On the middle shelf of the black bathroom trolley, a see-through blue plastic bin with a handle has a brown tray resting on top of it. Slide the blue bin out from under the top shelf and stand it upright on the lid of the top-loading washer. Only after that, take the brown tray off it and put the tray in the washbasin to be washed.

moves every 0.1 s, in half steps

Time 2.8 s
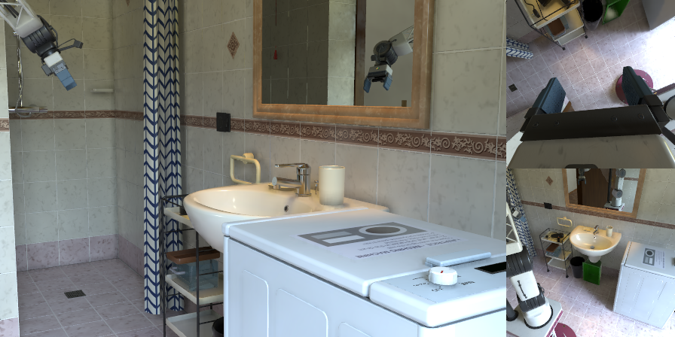C507 R345491754553585504523490403094e294385611

R500500500500500500460
R501506502502500499460
R503516503504502499460
R507538508507506496500
R510562511511508494500
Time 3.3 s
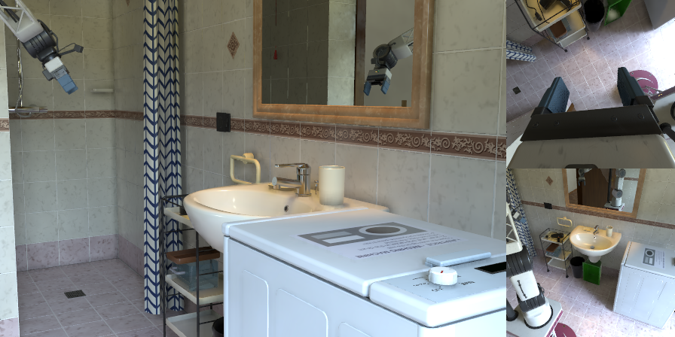C507 R346496755555584506520493402073e294386613

R514586517515510493460
R517600520520514491470
R518612522522514489500
R518612522522514489500
R518610522522512491500
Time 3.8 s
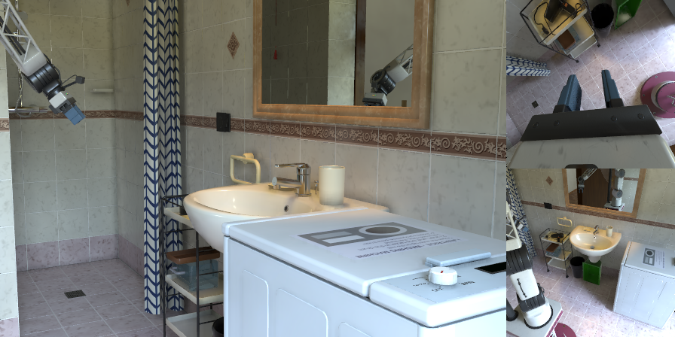C507 R351523760562577513509509401036e297392627

R518610522523512493500
R518612522523512493500
R518612524525512492500
R518610524525512492500
R519612521525512492500
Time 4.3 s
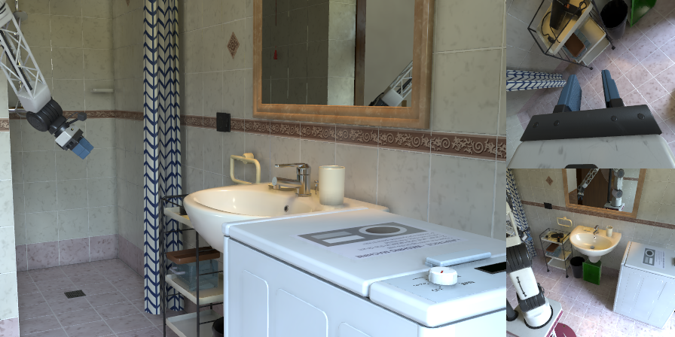C507 R355550766569570520500528404036e300404646

R518612522525510492500
R518610522525510492500
R518610524525510494500
R518612524525510494500
R518612522527508493500
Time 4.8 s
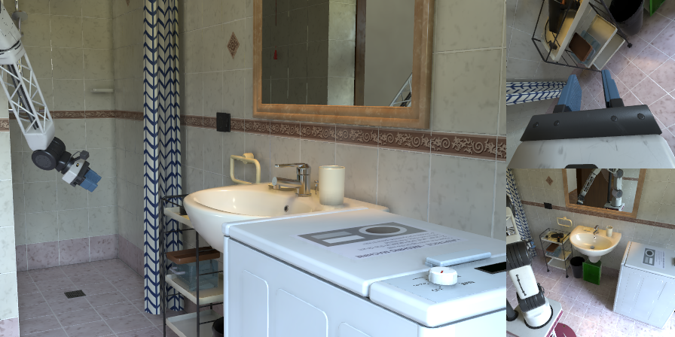C507 R360582772576559528492550414036e304424665

R518610522527508493500
R520610523528508495500
R521608525526506496500
R523608526526506496500
R528608529528506495500
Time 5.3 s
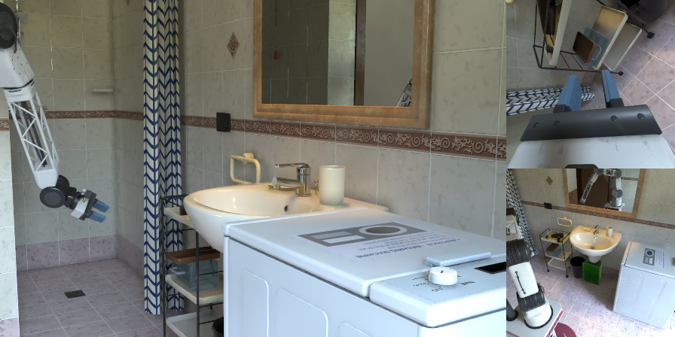C507 R366610778580549535489569429036e309449681

R531606532528506495500
R536604533528506495500
R541600535528504497500
R543598536528504497500
R546594540527502498500
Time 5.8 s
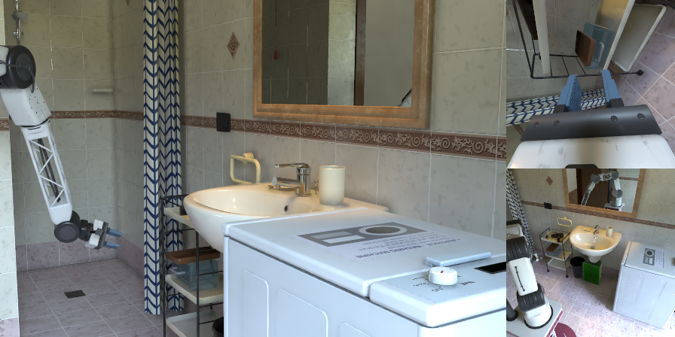C507 R376637787583537541488585448036e316478694

R551592540527502498500
R556584543527502498500
R556578543527502498500
R558570544527502498500
R563568545525500498500
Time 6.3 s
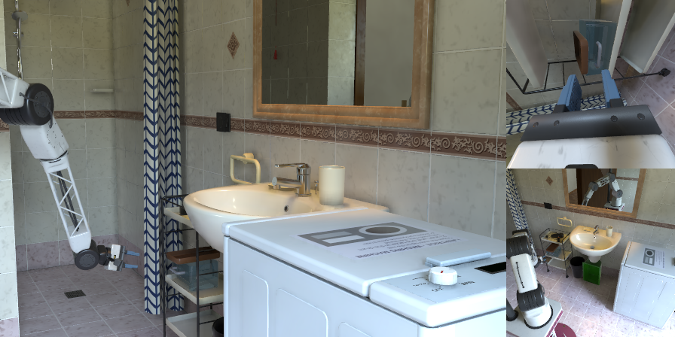C507 R391658798585525547489595470036e325505703

R566562548525500498500
R570558549525500498500
R568552547525500498500
R565544544523498499500
R553530535517498501500
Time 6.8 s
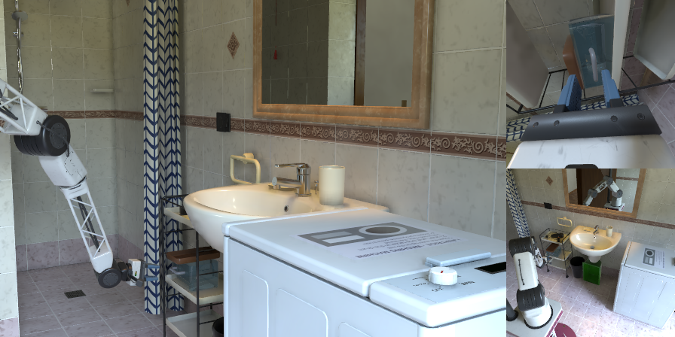C507 R406671809585515551490599488036e336530708

R535518524511498501500
R519508513506500500500
R508504506
hold
R501498502
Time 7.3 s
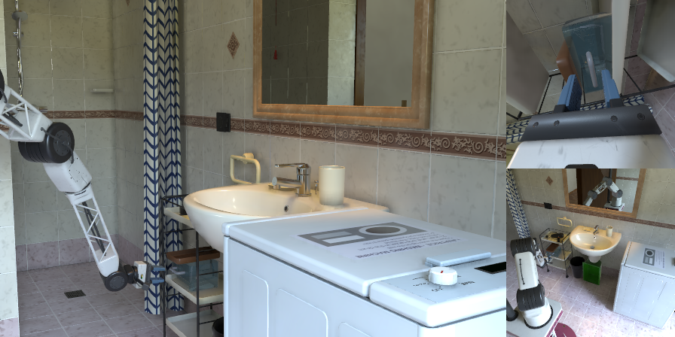C507 R411674812585512552489599494036e338535709

hold
hold
hold
R506500504
R512502511
R523504520501500497500
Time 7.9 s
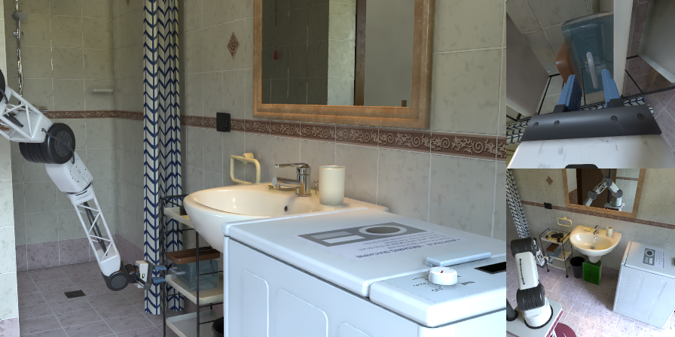C507 R413674813585512552489599494036e339536710

R532504527
R537508530
R540504533
R538506527
R535504524501500497500
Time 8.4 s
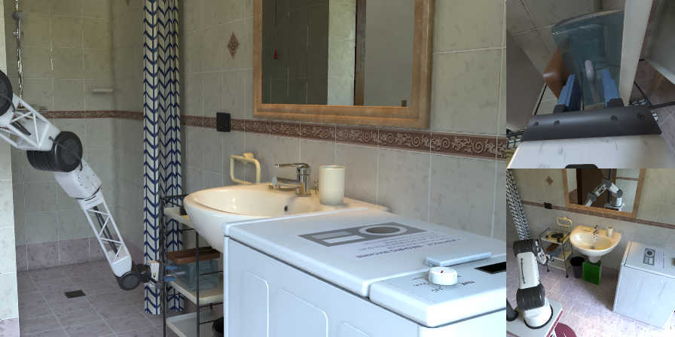C507 R423676822585511552491599494036e344542712

R532504521
R531506519
R525502517
R516502510
R508502504
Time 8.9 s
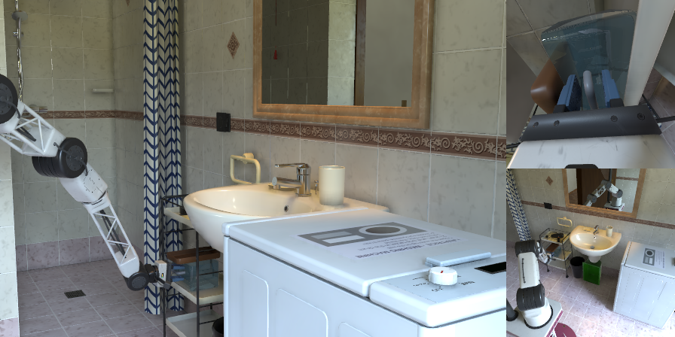C507 R429677826585510552492600495036e347547713

hold
hold
hold
R500500500500500500464
hold
hold
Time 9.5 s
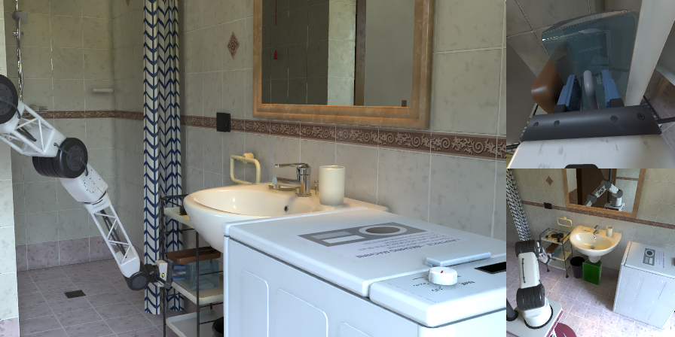C507 R430677826585510552492600495036e348548713

hold
hold
hold
hold
hold
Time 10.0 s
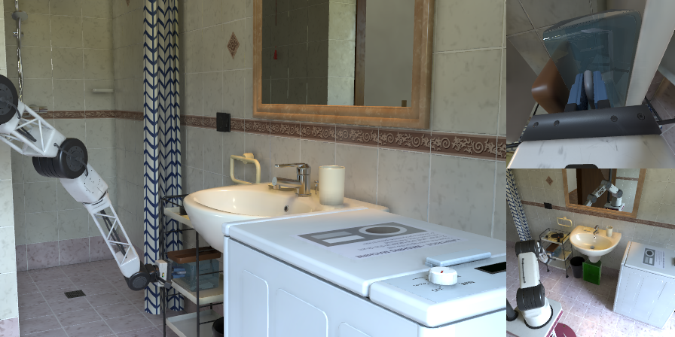C507 R430676826585508552493600495013e348548713

R499500498
R497492497503500501500
R496482493504500499500
R492474490506500494500
R493468492507500489500
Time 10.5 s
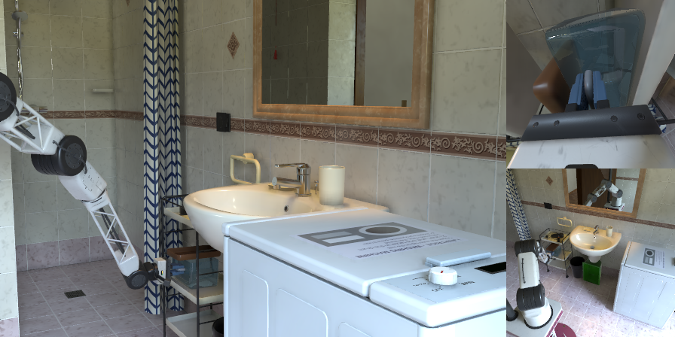C507 R429672824585504552497600498012e347546712

R493476492507500489500
R497480497
R500488500503500497500
R500496500503500497500
hold
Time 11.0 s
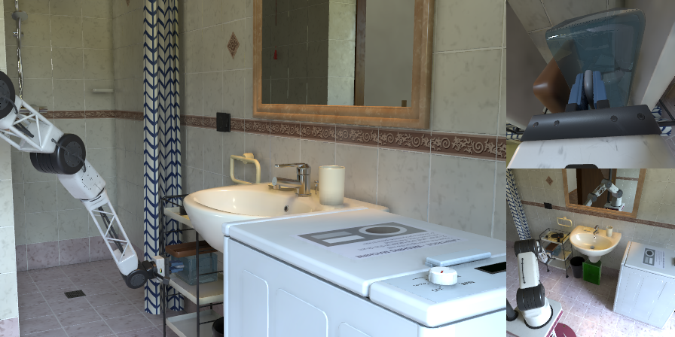C507 R428669823585499552501600501012e346544711

hold
R496498493
R489496485
R477496469501500497500
R467494456
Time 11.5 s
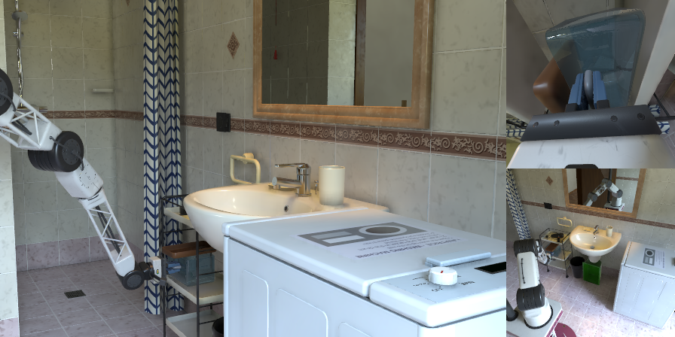C507 R425669819585499552501600500012e345542710

R453490440
R444488426
R438488419e469454468
R434488419e466456467
R428488420
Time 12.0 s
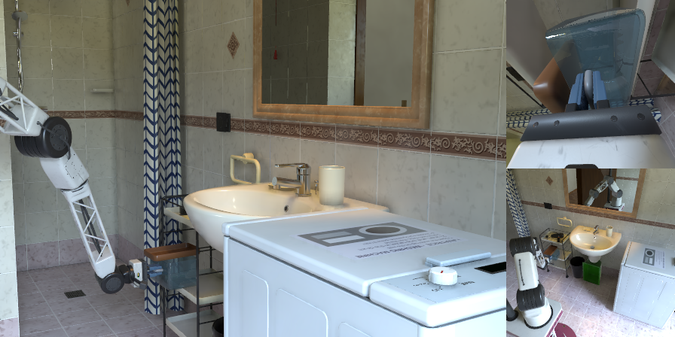C507 R409666799585499552501600500012e338531703

R425488424
R420488427
R419486432
R420474435
R427462436502502499500
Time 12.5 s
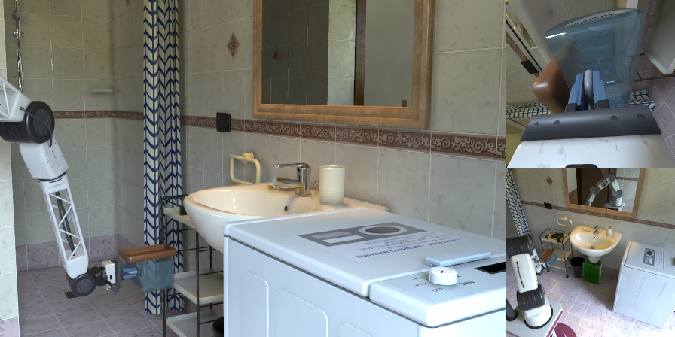C507 R388661781585499552501600500012e327519698

R438442438502504499500e462426479
R450422443501504497500
R467408450501504497500
R479400456502506499500
R495390466504506499500
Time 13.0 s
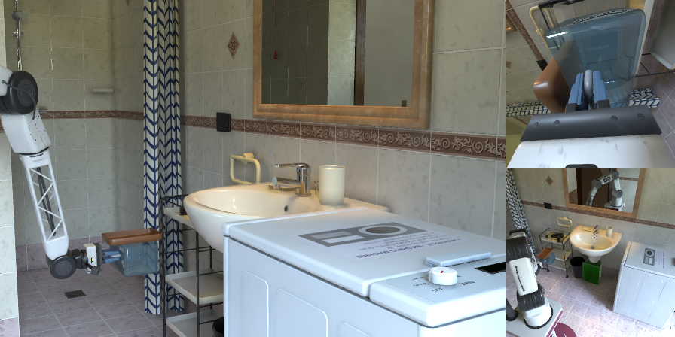C507 R377640767587499549500600500012e319496689

R505384471503506497500
R512384473501506497500
R515384474501508497500
R515382476502508499500
R515382476502506499500
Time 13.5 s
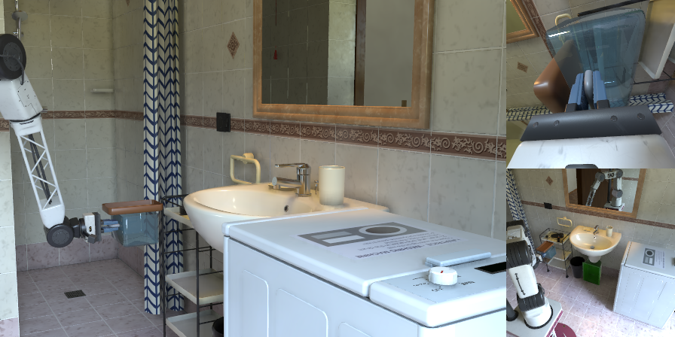C507 R380610760590499544501600500012e316471675

R517382474501506497500
R520384470501506497500
R522386465504508499500
R527390460502508499500
R531392454501510497500
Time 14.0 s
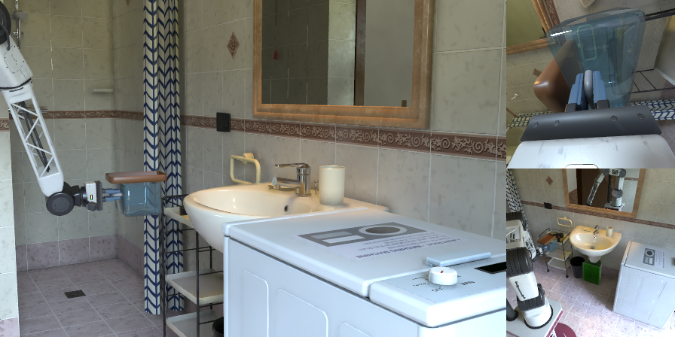C507 R385584752592499539500600500012e314449657

R534396449501510497500
R538402443501510497500
R544408435501510497500
R548418428501512497500
R553424424504512499500
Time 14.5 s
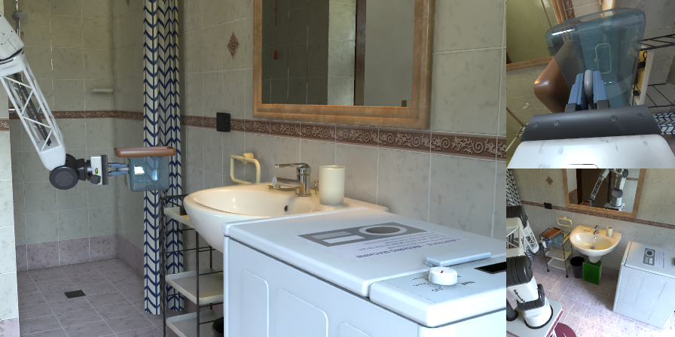C507 R396558734595499530501600500012e312432637

R556434419502512499500
R559440416501514497500
R561450411501514497500e495476434
R565460408501514497500
R566468405502514499500
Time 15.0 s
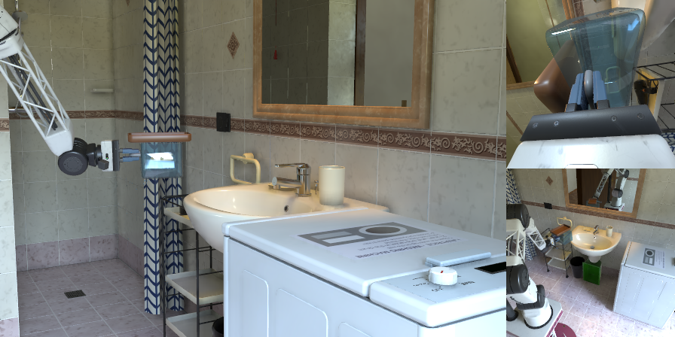C507 R412545710598499519501600500012e310424619

R566476405502514499500
R568482404501512497500
R568488404501512497500
R567492402501514497500
R567494402499514498500
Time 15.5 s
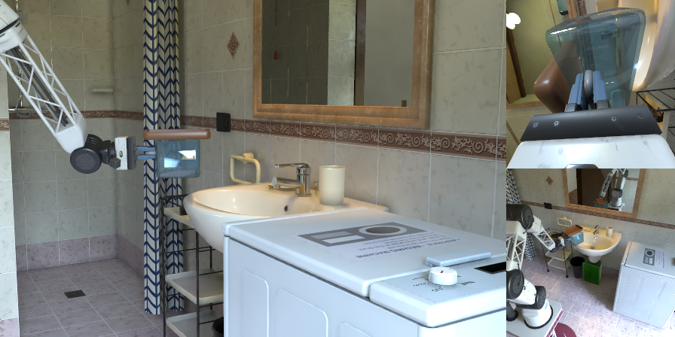C507 R430541685600499507501600500012e311421609

R567496402500514500500
R567496402502514499500
R569496402501514497500
R569494402501514497500
R568494404501514497500
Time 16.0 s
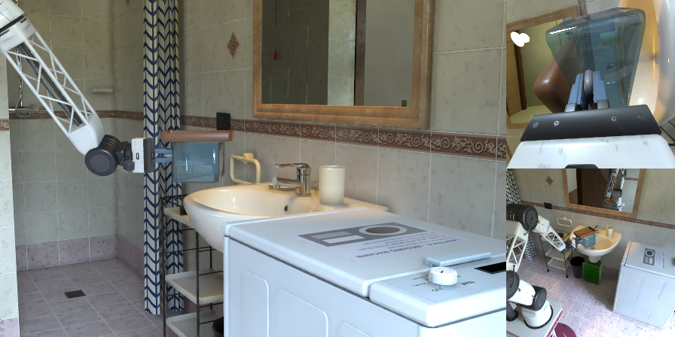C507 R448540659600499495501600500012e315421604

R567494402501516497500
R567494402499516498500
R567494402499516498500
R567494402501516497500
R567494402501516497500
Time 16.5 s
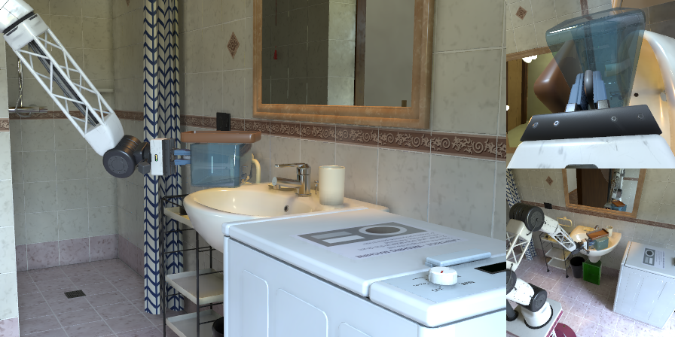C507 R465539633598499481501600500012e322421600

R566494405500516500500
R562494413500516500500
R552494426501514497500
R542496440501510497500
R529498459499506498500
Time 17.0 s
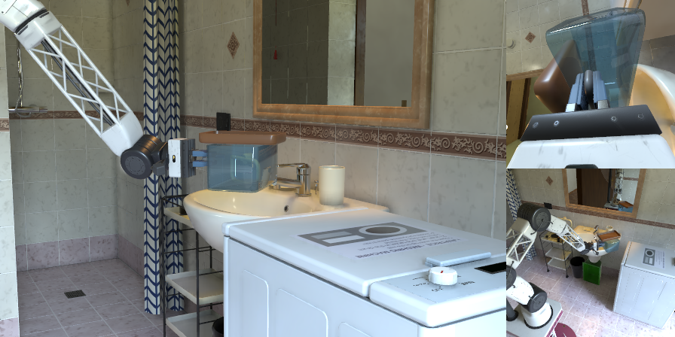C507 R478538613595499469501600500012e330422597

R517498475499504498500
R509498489
hold
hold
hold
R504498494499502498500
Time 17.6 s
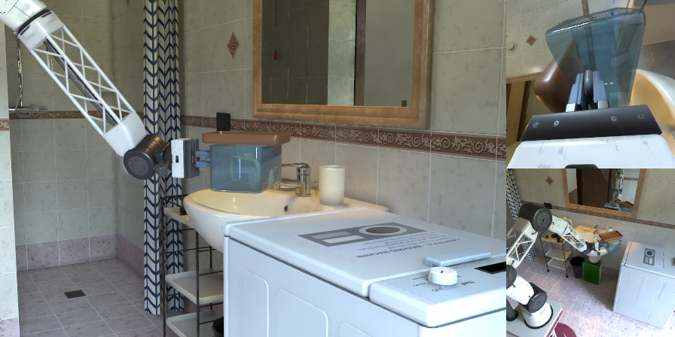C507 R480538611595499468501600500012e331423597

R512498486
R525500473499504498500
R537500459499506498500
R551500443499510498500
R561498430501510497500
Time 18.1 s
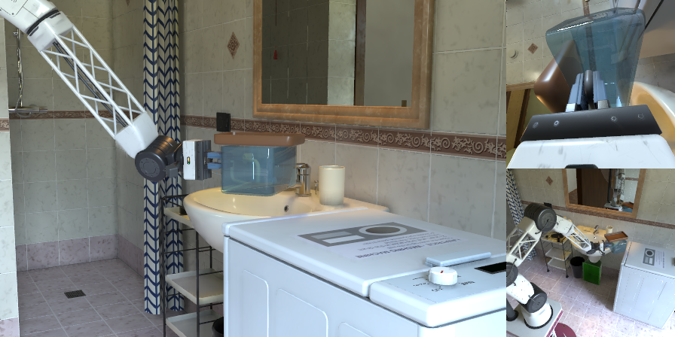C507 R490538600593499463501600500012e337424596

R567502421501512497500e548522485
R571500416499512498500
R575502415499514498500
R575500415499514498500
R575502415499512498500
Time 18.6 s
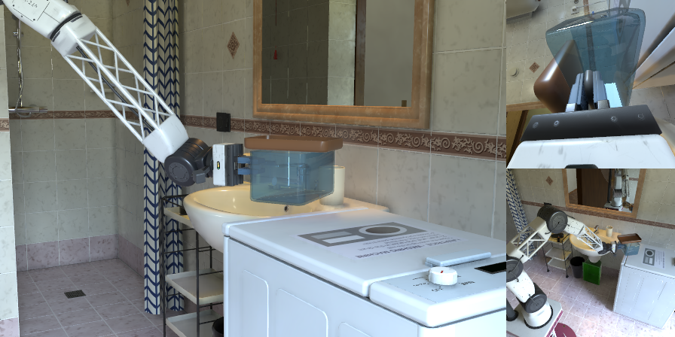C507 R509539578588499452501600500012e352430591

R575500415499512498500
R575500415499514498500
R573500415499514498500
R573502415499512498500
R573500415499512498500
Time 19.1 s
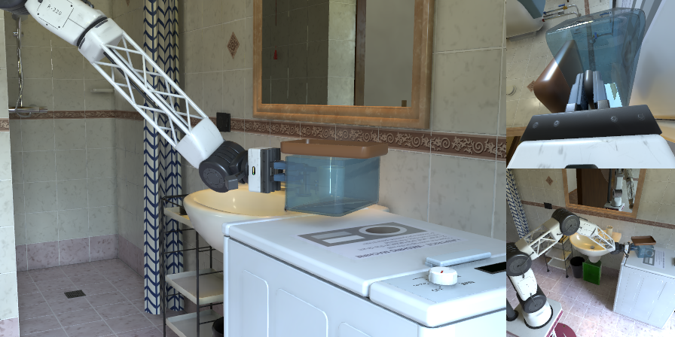C507 R529539555581499442501600500012e368436585

R569506421499512498500
R561512430499510498500
R548522447499508498500
R532532462499506498500
R517534482
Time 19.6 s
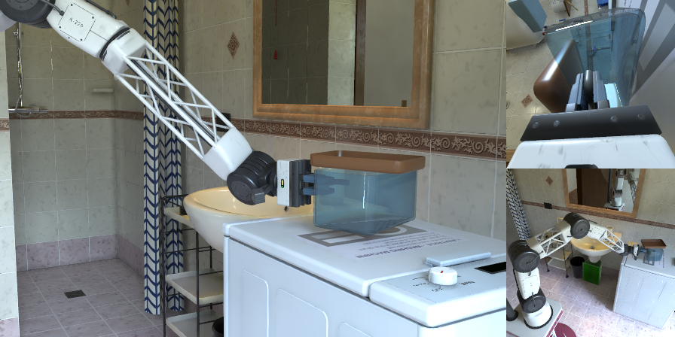C507 R541545540577499436501600500012e382444579

R506528494
R502520499
R500518500
hold
hold
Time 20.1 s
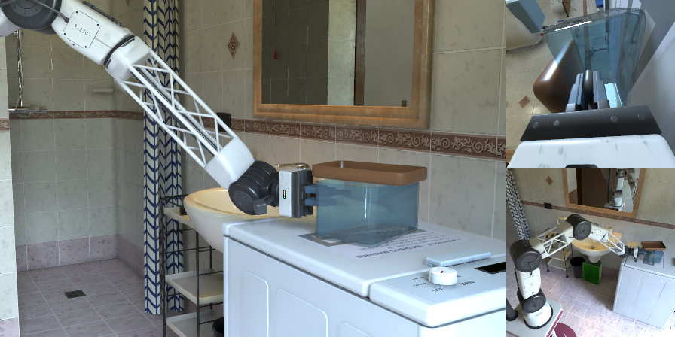C507 R542549540577499436501600500012e385448579

hold
R500502500500500500520
hold
hold
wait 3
R495500504501500502500
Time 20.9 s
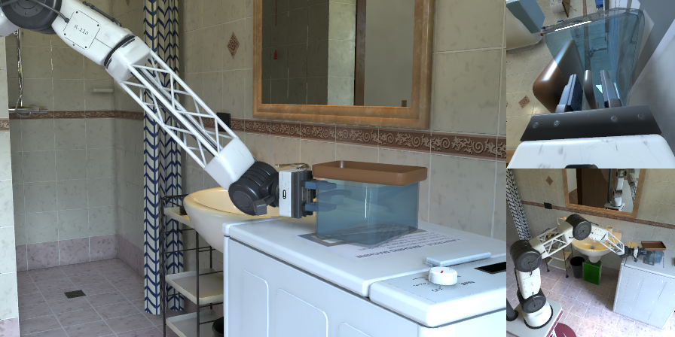C507 R542550540577499436501600500032e385448579

R489498510
R475496521499500504500
R461496534499500509500
R452490541498500513500
R454482538494498521500
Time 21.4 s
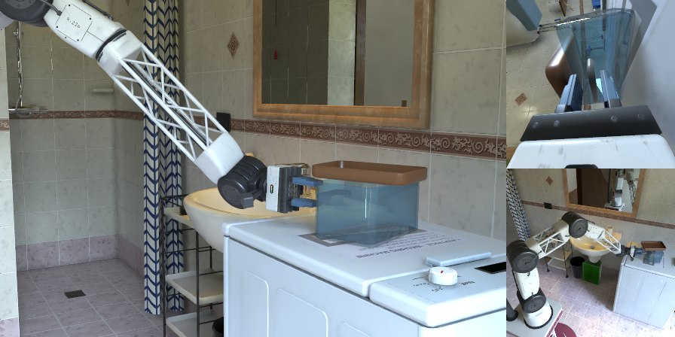C507 R534548547577504436494600499032e379442582

R466474526490494528500
R481466513487492532500
R490460503486492534500
R496462499486492534500
R496460501486492534500
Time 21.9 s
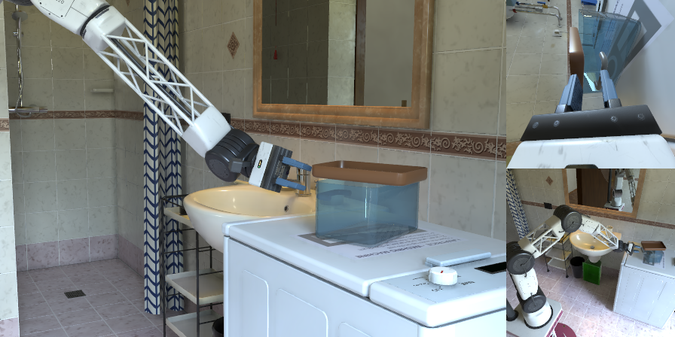C507 R529540550578518440467594486032e370430583

R496462499486492534500
R496460499484490535500
R497464497485490537500
R498464494486490534500
R501468491486490534500
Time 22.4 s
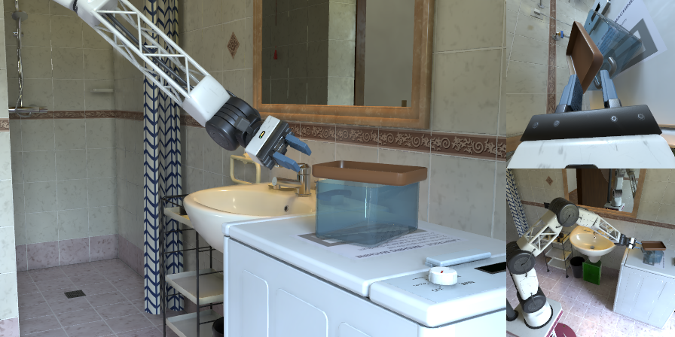C507 R528530550574534443442576471032e365419582

R506472487486488534500
R512474484488486533500
R515478481488484533500
R518482477488484533500
R523486474487482532500
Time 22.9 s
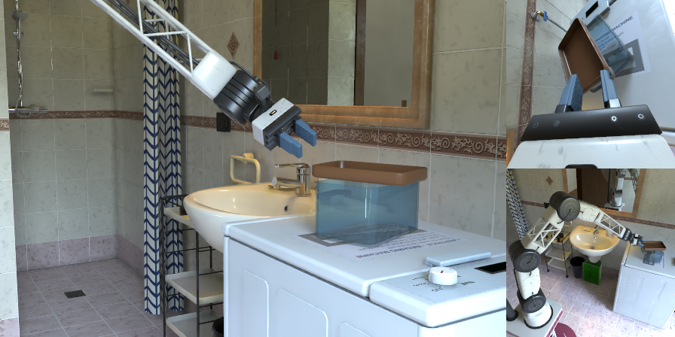C507 R531524545569550447427551454032e367411580

R527488468489480531500
R531492465489480531500
R533494464489480531500
R533496464489480531500
R532494462489478531500
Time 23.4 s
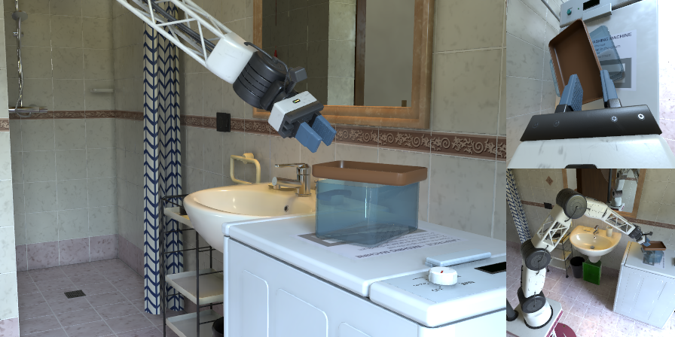C507 R538522537563562452426528439032e375408575

R534494462489478531500
R534494462489480531500
R527496468492482528500
R520496477494486521500
R512498486495490512500
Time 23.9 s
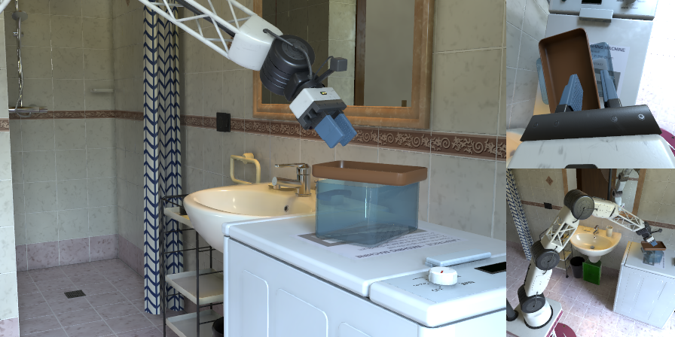C507 R546520528552574457435502424032e383410570

hold
hold
hold
hold
R503504497
R508512493
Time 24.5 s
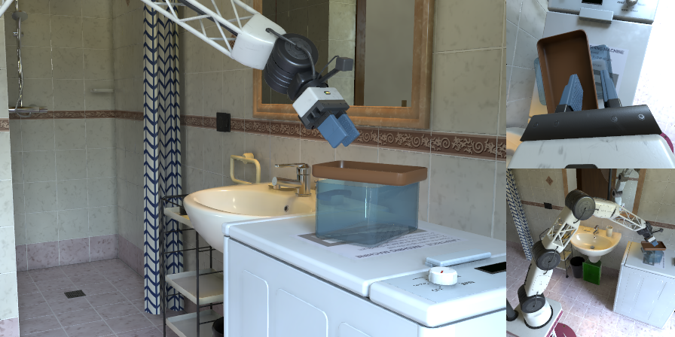C507 R547521527552574458436500423032e384411569

R517526486500498500500
R523536480
R527540479500498500500
R525536481500498500500
R524534482
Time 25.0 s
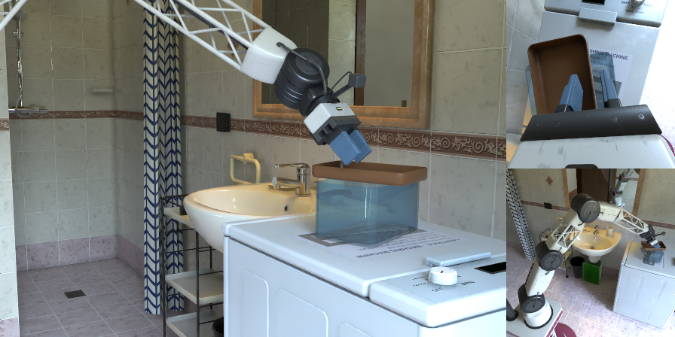C507 R553529522552575458438500422032e391416566

R520532483
R517524486
R512516492
R507508496
hold
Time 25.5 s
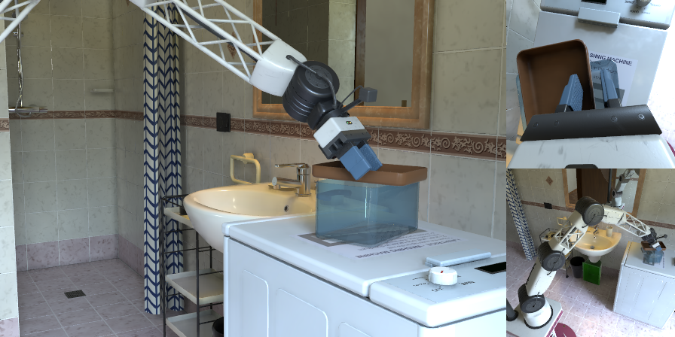C507 R557534519552575459438500422032e396420564

hold
hold
R500500500500500500468
hold
hold
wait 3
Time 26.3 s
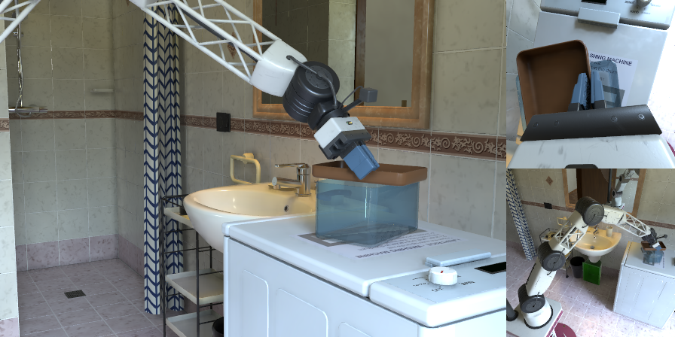C507 R557534519552574459438500422003e396420564

hold
hold
R500496500
R500488500
R500474500
R500460500
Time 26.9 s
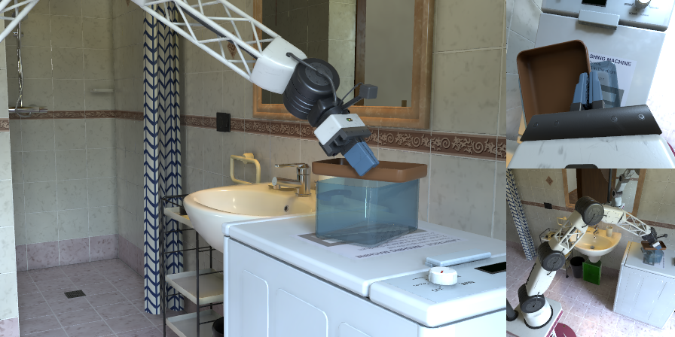C507 R557532519552574458438500422003e395420565

R498456501
R498466501
R500482500
hold
R500498500
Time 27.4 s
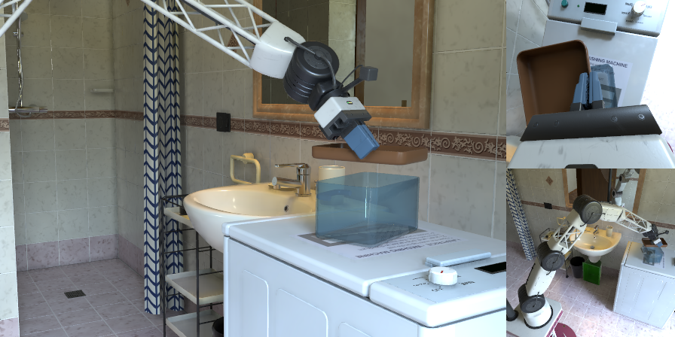C507 R556525519552574458438500422003e393417565

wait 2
R496500508
R491500518
R483500533500502500500
R477500547502504499500
R467500567502506499500
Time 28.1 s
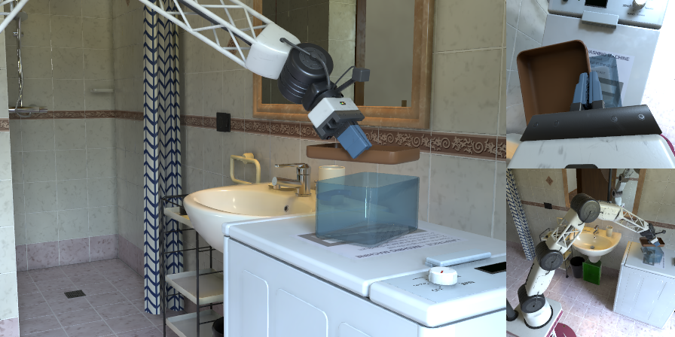C507 R553525525552574458437500423003e390415568

R460504583500508500500
R454506593500508500500
R450504598501508502500
R449504601501508502500
R449506601500510500500
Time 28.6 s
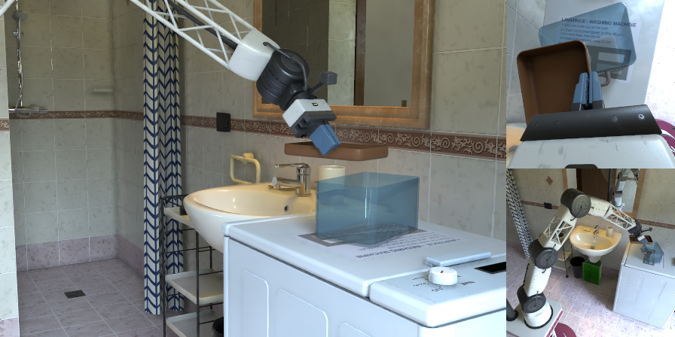C507 R543526547549574455432500427003e382410579

R451504600502510499500
R451506602503508501500
R451506602501508502500
R451508600500508500500
R452510600500508500500
